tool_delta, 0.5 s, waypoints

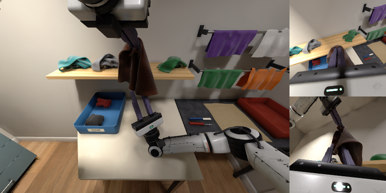R -31 227 323, -31 -82 48, 83 0 55, 34. L -33 54 345, 18 54 82, 98 0 -22, 4. Base. Head 0 38. Camera 576, 0 61 79, 100 0 0

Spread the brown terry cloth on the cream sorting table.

R500500500500500500476 L500500500500500500498
